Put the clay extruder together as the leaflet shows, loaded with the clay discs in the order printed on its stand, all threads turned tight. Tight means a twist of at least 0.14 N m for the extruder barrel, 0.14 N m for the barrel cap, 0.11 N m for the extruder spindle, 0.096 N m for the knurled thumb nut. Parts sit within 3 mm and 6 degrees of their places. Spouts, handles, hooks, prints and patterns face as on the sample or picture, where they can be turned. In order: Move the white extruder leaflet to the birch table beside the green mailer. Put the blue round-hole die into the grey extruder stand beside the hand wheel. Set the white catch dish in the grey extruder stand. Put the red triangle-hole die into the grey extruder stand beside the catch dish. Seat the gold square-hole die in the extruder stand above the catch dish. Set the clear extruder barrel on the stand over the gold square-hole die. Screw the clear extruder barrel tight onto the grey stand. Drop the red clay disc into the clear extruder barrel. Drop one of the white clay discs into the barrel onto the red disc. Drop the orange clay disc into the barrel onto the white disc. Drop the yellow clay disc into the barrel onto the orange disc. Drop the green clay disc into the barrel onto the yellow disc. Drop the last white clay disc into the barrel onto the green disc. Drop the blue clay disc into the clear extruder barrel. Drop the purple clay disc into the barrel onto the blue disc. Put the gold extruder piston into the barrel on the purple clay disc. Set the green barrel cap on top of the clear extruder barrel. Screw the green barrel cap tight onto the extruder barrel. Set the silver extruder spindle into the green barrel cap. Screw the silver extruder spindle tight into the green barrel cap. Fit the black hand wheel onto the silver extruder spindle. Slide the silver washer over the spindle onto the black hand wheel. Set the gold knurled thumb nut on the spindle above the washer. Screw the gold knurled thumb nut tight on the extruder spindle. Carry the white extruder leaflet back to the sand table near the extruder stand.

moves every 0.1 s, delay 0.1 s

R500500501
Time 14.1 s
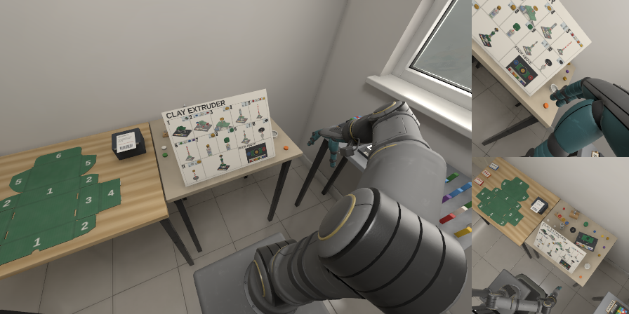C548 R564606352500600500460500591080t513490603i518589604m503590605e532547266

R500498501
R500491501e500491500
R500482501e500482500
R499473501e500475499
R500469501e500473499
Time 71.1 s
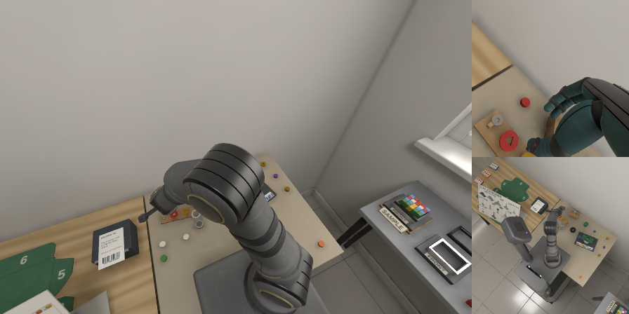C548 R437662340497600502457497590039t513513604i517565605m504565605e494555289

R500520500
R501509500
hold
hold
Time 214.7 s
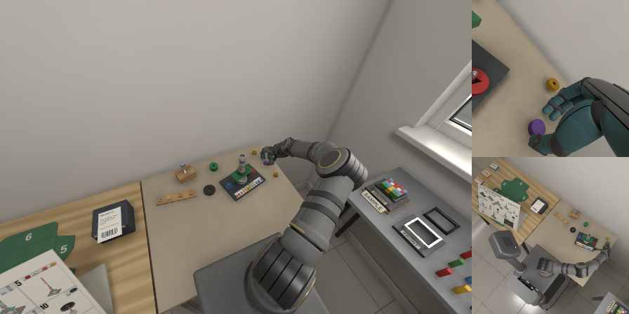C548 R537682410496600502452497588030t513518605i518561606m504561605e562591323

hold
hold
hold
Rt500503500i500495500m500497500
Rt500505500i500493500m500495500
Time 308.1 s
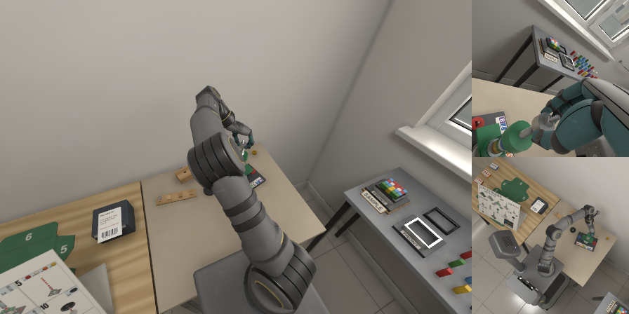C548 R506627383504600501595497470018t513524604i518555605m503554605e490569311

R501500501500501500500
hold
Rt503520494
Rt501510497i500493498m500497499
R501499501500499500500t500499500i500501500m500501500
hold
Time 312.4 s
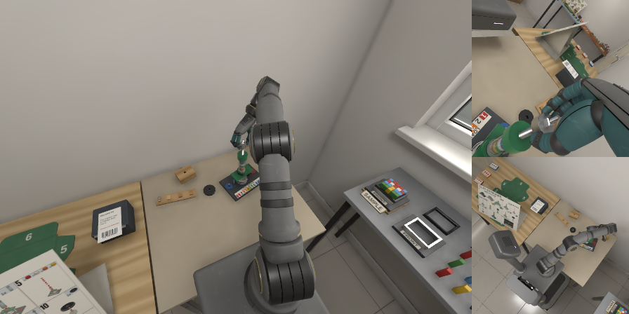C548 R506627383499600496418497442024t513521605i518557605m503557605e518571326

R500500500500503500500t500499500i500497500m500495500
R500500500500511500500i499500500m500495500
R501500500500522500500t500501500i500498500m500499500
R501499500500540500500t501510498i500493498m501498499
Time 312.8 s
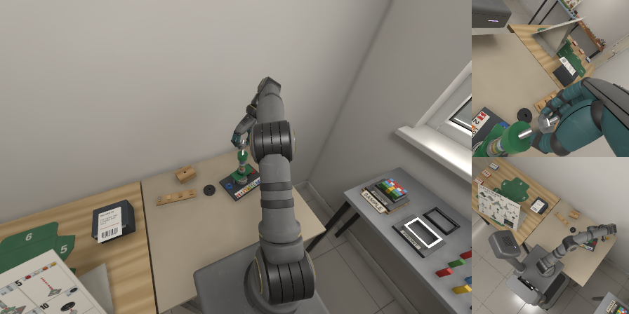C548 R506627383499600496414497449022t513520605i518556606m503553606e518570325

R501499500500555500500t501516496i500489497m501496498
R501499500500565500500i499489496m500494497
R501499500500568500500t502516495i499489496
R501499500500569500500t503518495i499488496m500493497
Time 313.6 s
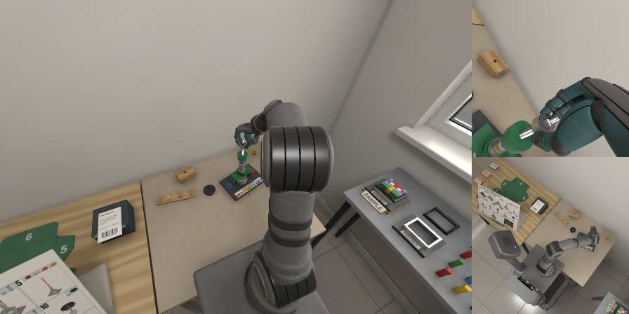C548 R506627383496600500437498577018t512523604i519554605m503553605e519550296

R500499500501545500500
R500499500501538500500
R499499500501534499500
R499499500500534499500t504519494i498485495
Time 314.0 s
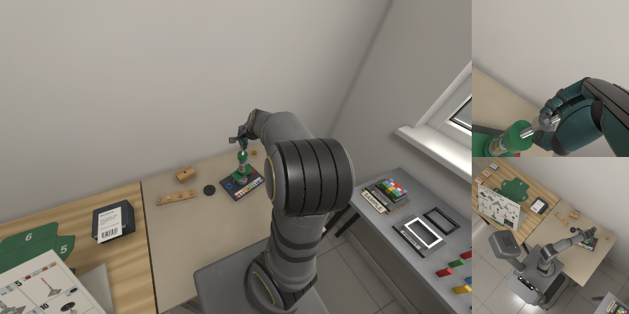C548 R506628383496600502485498599018t512523604i519554605m503553605e520547287

R499499501500537499500
R500499501500539499500
R500499501501542498500
R500499501501551498500e465508513
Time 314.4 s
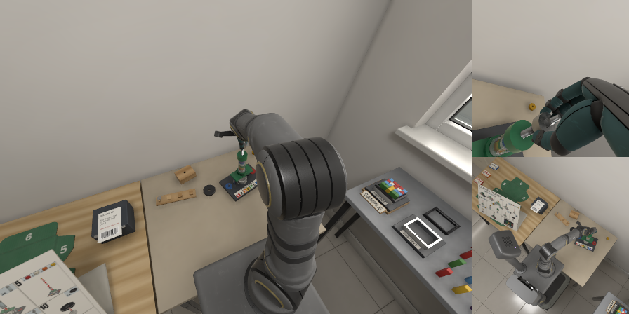C548 R506628383497600503528498596018t512524604i519555605m503554605e517547286

R500499501500560498500
R500498501500567498500
R500499501500569498500
R500499501500570498500
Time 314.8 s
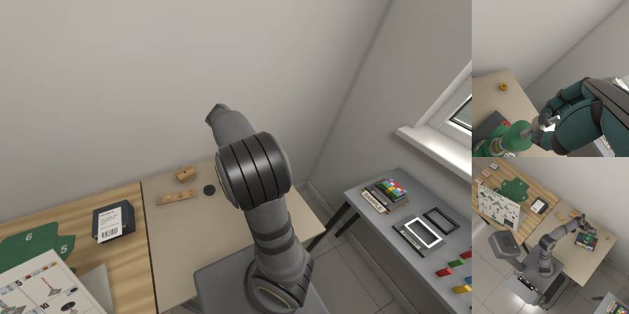C548 R506628383499600504583498556018t513523604i519554605m503553605e505551292

R500499501499568498500
R500499501499558499500t505520493
R500500501499545499500
R500500500499528499500
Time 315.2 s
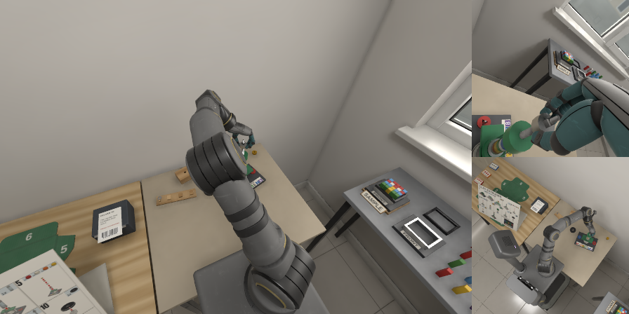C548 R506628383503600503599498485018t513523604i518554605m503553605e491564306

hold
hold
R500499501499501500500
hold
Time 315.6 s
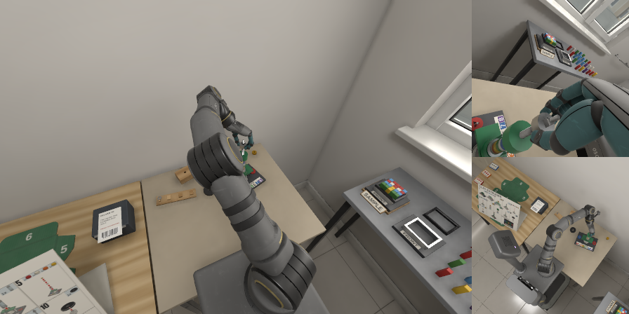C548 R506628383504600502595497467018t514523604i519554605m503553605e490569312

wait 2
Rt502510498i499492498m500497499
R501499501500499500500t499500500i500499500m500499500
Rt500499500i500501500m500501500
R500500501500497500500t500499500i500502500m500502500
R500500501500489500500t501499500i500502500m500502500
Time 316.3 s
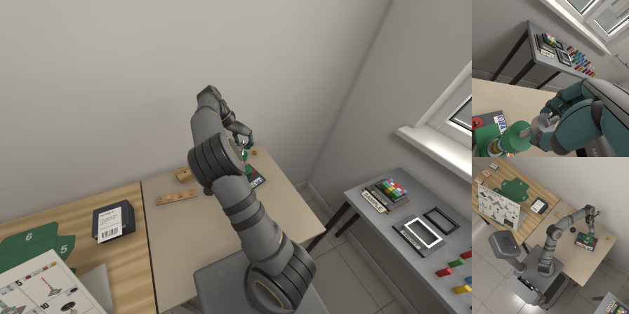C548 R506627383504600502595497468021t513521605i519555606m503554605e490569312

R500500500500477500500t501498500i500502500m500502500
R501499500500459500500t500495500i500505500m500507500
R501499500500445500500t499497500
R501499500500435500500t499498500
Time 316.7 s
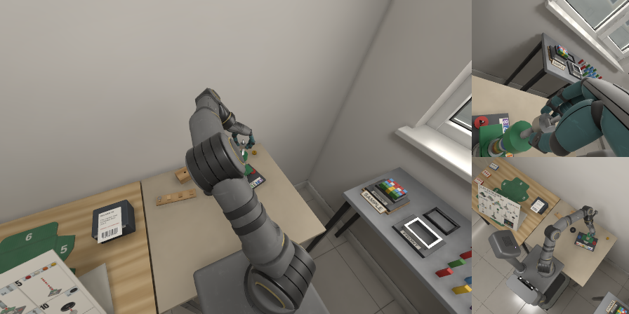C548 R506627383503600503600497491027t514519605i519559606m503558605e491565306

R500500500500432500500i499501500
R499500500500431500500
R499501499500432500500
R499500499500439500500
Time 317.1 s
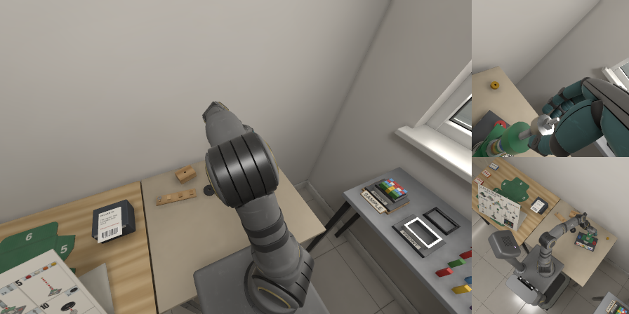C548 R506627384501600504578497563032t513517605i518562606m503562605e503552293

R499500499500448501500
R500500501500455501500
R500499501501459501500
R501499502501463500500
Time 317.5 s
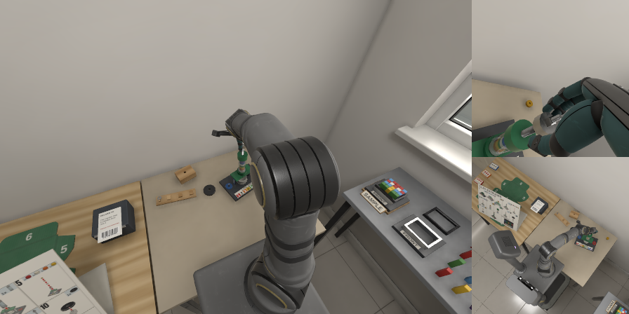C548 R505628383498600502523498597033t513517605i518562606m503562605e517548287

R502499501501465499500
R501499502501466500500
R500499501500461500500
R499499502501454501500
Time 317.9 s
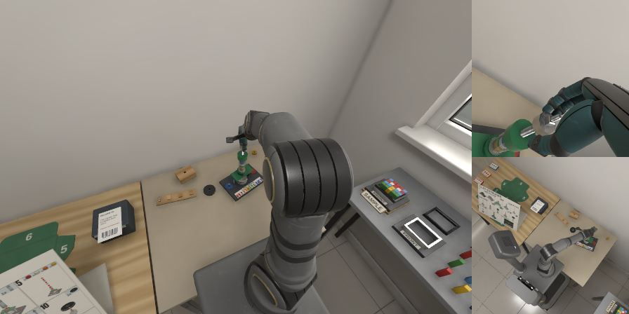C548 R506628383497600501481498598033t513517605i518562606m503562605e520547287

R499498502501446501500
R499498502501439502500
R499498502501434501500
R500499501501432501500
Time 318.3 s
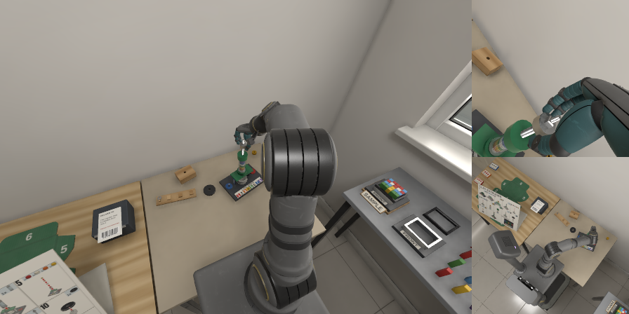C548 R506627383497600499430498571033t513517605i518562606m503562605e519550296

R500500501500431501500
R501501500499430501500e499539555
R501501499499433501500
R500500499499443501500
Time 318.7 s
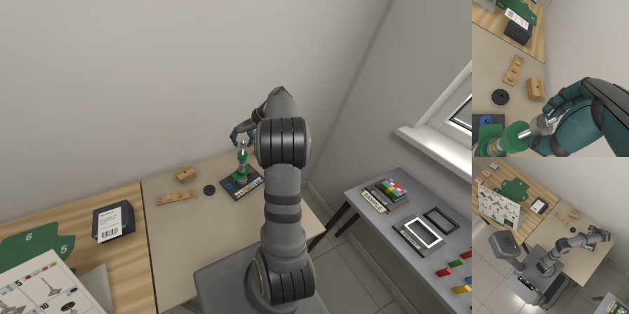C548 R506627384498600498400498499033t513517605i518562606m503562605e519560314

R500500499499457501500
R500499499500474500500
R501500500500488500500
hold
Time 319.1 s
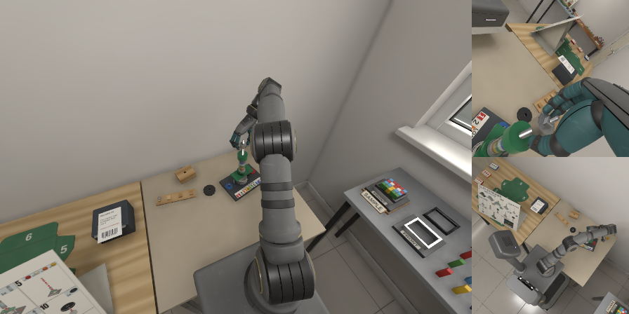C548 R506628383499600496416497445033t513517605i518562606m503562605e518570325

R500500500
hold
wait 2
Rt500504500i500494500m500496500
R500499500500501500500t500505500i500493500m500494500
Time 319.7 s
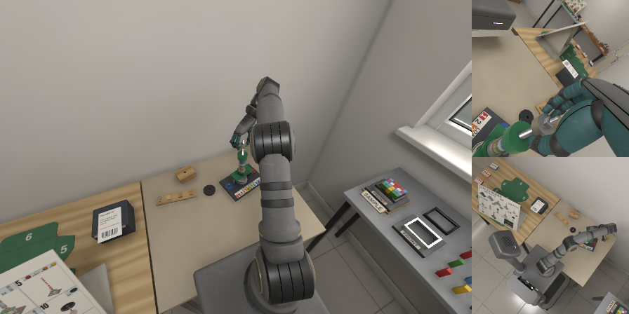C548 R506627383499600496418497443032t513517605i518561606m503562605e518571326

Rt500505500i500493500
R501500500500501500500t500505500i500492500m500494500
R501500500500501500500t499500500i500497499m500494500
R501500500500503500500m500494500
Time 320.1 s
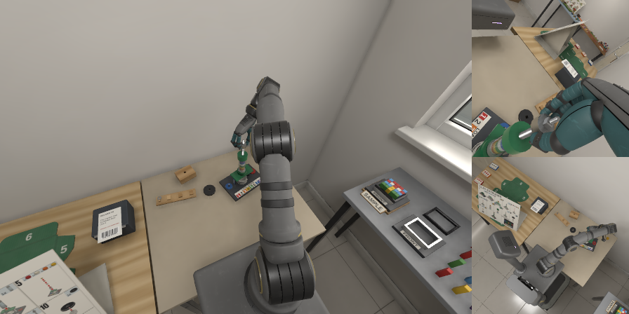C548 R506627383499600496418497443021t513521605i518555607m503555606e518571326

R500500500500510500500t500502499i500494498m500499499
R500500501500521500500t501511498i500489498m500498499
R501500501500537500500t502519495i499485496m501495498
R501500501500550500500t503524492i499482494m501493497
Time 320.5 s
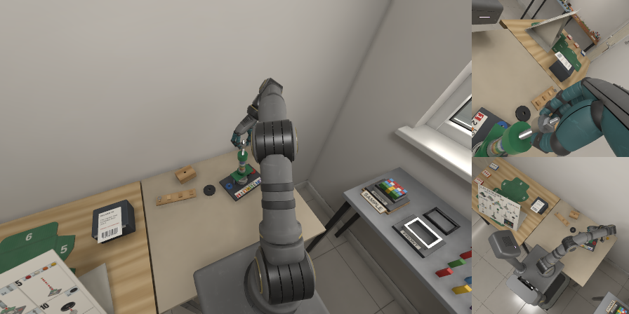C548 R506627383498600496410497457019t512521605i519553606m503553606e519569324

R501500500500559500500
R500500500500563500500m500493497e496465452
R500499500500564500500
R500500500500564500500t505522493
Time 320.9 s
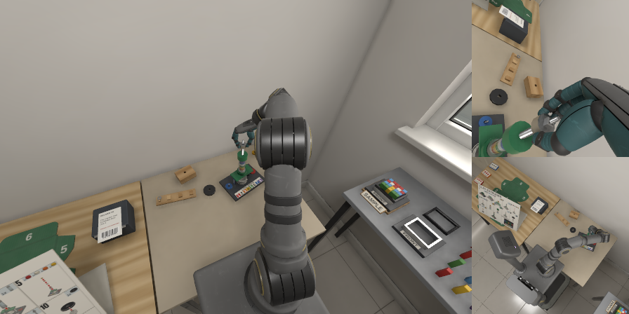C548 R505628383496600498403497523017t511522604i521552606m504553605e519558311

R501500500500564500500
R501500500500562500500
R501500500500554500500t507523492
R501500500500545499500
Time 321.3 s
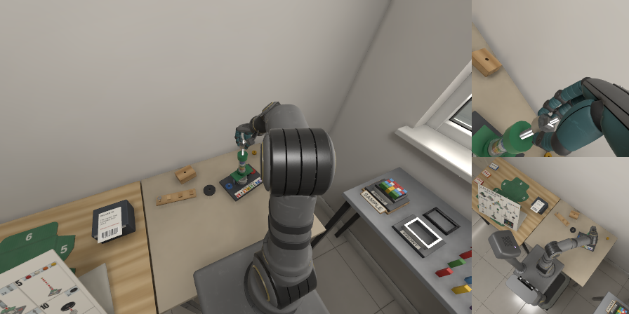C548 R506628383496600500444498583017t511522604i521552606m503553605e519549294

R500500500500538499500
R500500500501535499500t507522493i496482493
R499500500501534499500
R499500500501534500500
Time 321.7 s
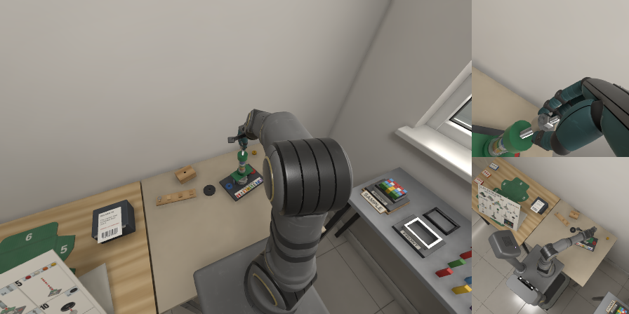C548 R506628383497600502487498599017t512523604i520553606m503553605e520547287

R499500501500534499500
R500500501500541499500
R500500501500551498500e467507510
R500500501500559498500
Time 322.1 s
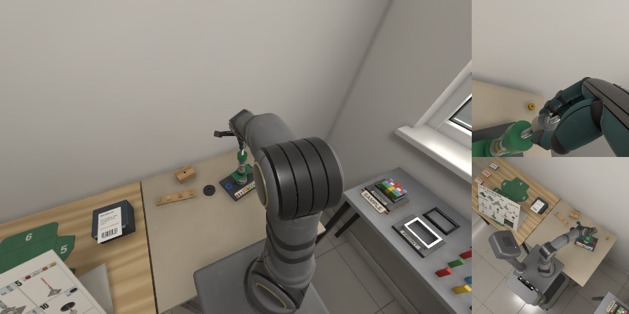C548 R505628383497600503530498595017t513523604i519554606m503553605e516548286

R500499501500563497500
R500499501500564498500
R500500501500565498500
R500500501500565498500
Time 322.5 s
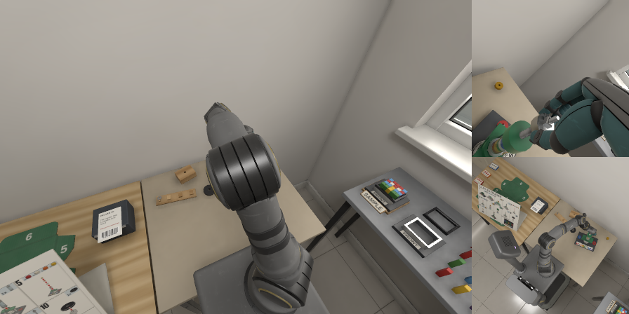C548 R506627383500600504586498551018t514522605i519553606m503552605e502552293

R499500501499564499500
R499500501499557499500
R499500501499547500500
R500500501499532499500
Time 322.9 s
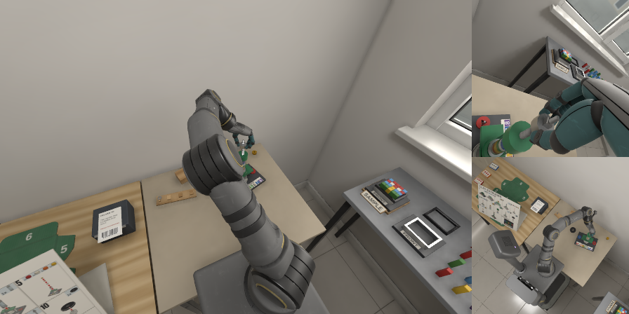C548 R506627383503600503598497482018t514522605i519553606m503552605e489565306

R500500501
R500500501499507500500
hold
R500500501
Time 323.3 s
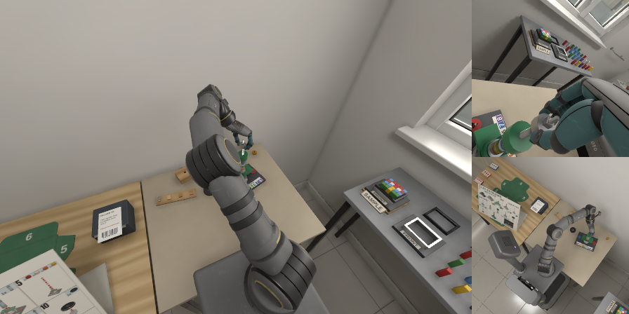C548 R506628383504600502592497461018t514522605i519553606m503552605e489571313

hold
Rt503516495i498486495m501496498
Rt501505499i499496499m500499500
R500500501499499500500t500499500i500501500m500501500
Rt500499500i501501500m500501500
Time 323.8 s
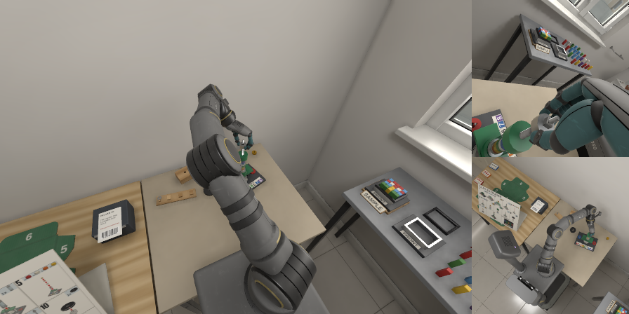C548 R506628383504600502592497461019t514522605i518554606m503553605e489571313

R500500501500496500500t500498500i500501500m500502500
R500500500500488500500t500498500i500502500m500502500
R500500500500477500500t500495500i500507499m500506500
R501500500500461500500i499509498m500508499
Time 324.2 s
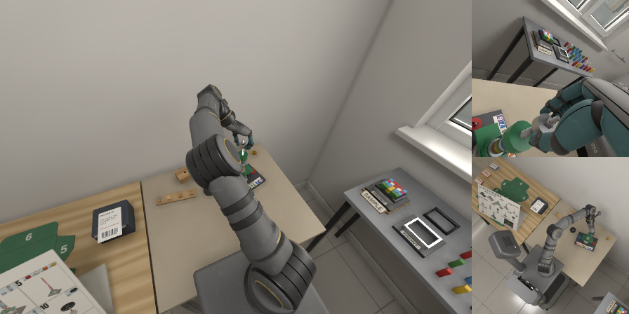C548 R506628383503600502594497466024t513520605i519556607m503555606e489571312

R501499500500448500500t500498500i499506499m500506500
R501499500500439500500i499501500m500502500
R500499499500436499500t499500500
R500500500500435500500
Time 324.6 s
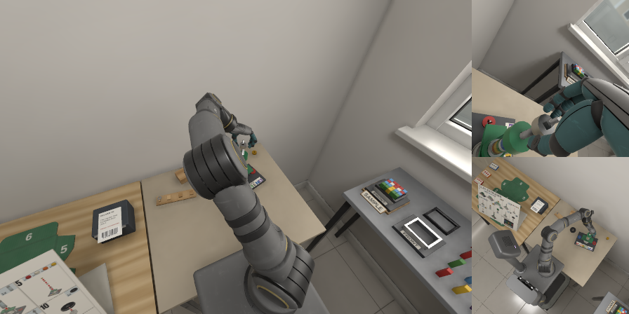C548 R506627384502600503598497518034t513516605i518564605m503562605e492560300

R499501500500436500500
R499501500500436501500t500501500
R499501500500438501500
R500500500501447500500
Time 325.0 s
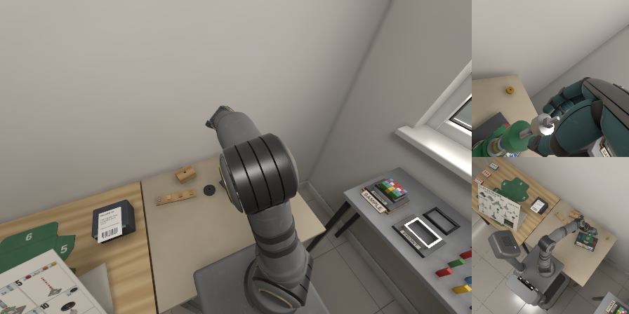C548 R506628383500600503559498581033t513516605i518562606m503562605e508550289

R501499501501456500500
R501499501501464500500
R502499502500466500500
R502499502500466500500
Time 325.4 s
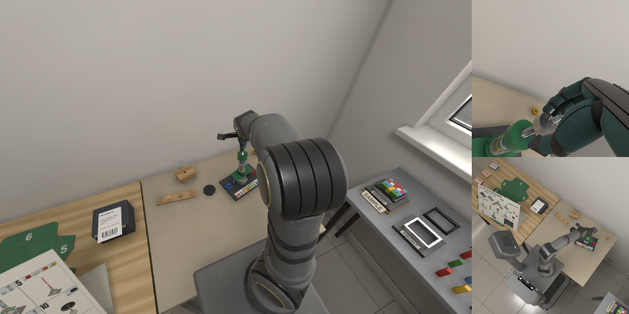C548 R506628383497600502506498600033t513517605i518562606m503562605e518547286

R501499502501464500500
R500499502501464501500
R499499502501457501500
R499498502501448501500
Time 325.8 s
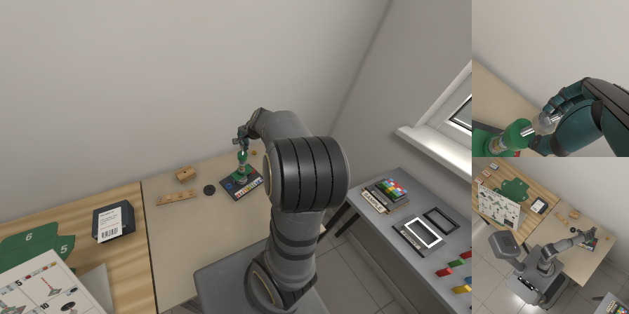C548 R506628383497600501466498594033t513517605i518562606m503562605e519548289

R499498502501440501500
R499499502501436501500
R500500501500435501500
R500500500500435501500
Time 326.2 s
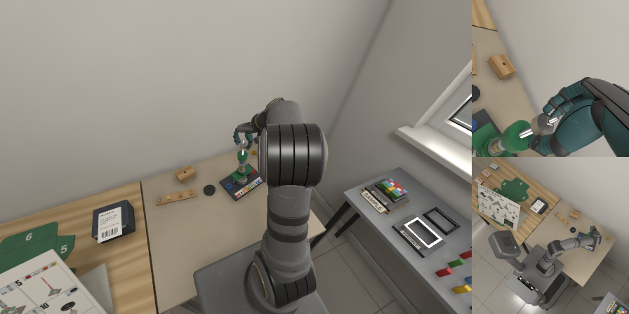C548 R506627384497600499416498555033t513517605i518562606m503562605e518552301

R500500500499435501500
R500500499499436501500
R500501499499442501500
R500500499500453501500
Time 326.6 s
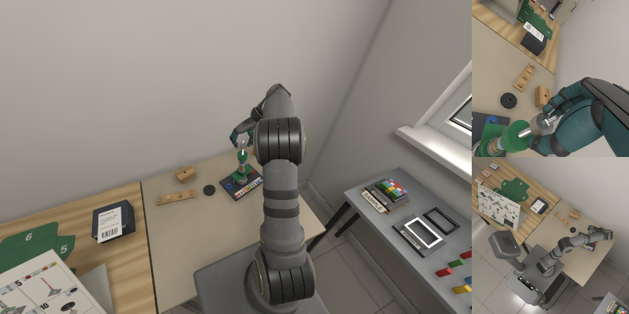C548 R506628384498600497402497482033t513517605i518562606m503562605e519563318

R500500500500468500500
R500499500
hold
hold
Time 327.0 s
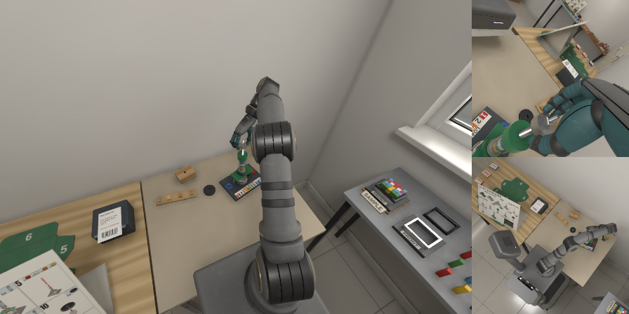C548 R506628383499600496419497441033t513517605i518562606m503562605e519572326

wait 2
Rt500502500i500498500m501499500
Rt500506500i500494500m501495500
Ri500494500
R500500500500501500500t500506500i500493500m500495500
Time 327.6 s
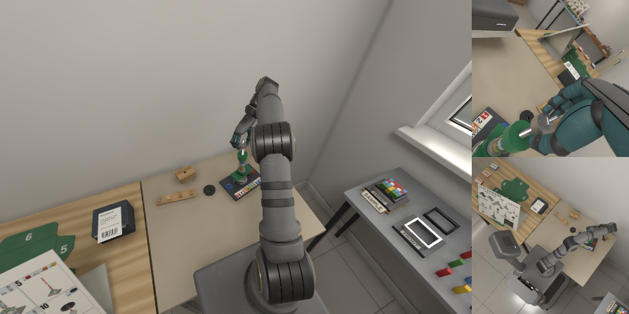C548 R506628383499600496420497440029t513519605i518560606m504560605e519572326

Rt500501500i500493500m500495500
R500500500500501500500i500498500m500495500
R500500500500501500500i500499499m500495500
Rt500504499i500495499m500499500
